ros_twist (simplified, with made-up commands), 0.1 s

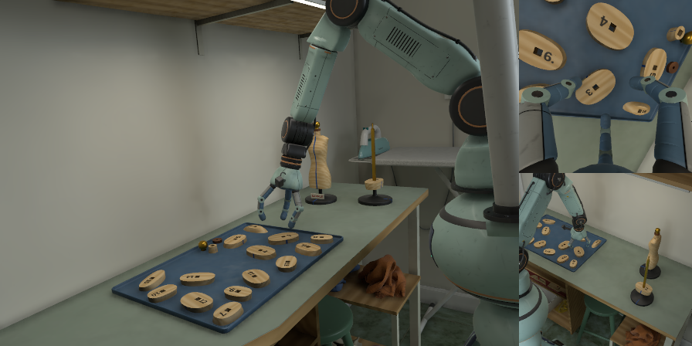R 488 37 73, 19 21 -96, 96 -24 14, 78, tips 0 -47 146, 41 24 146, -41 24 147. Base. Camera -131 950 419, 58 -79 -19, -81 -58 -9

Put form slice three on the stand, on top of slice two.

twist: {linear: {x: 0.016, y: 0.027, z: -0.101}, angular: {x: 0.00, y: 0.00, z: 0.13}}
gripper: {position: 0.079}
thumb: {thumb_x: 0.000, thumb_y: 0.000, thumb_z: 0.000}
index: {index_x: 0.000, index_y: 0.000, index_z: 0.000}
middle: {middle_x: 0.000, middle_y: 0.000, middle_z: 0.000}
cmd_vel: {linear: {x: 0.000, y: 0.000}, angular: {z: 0.00}}
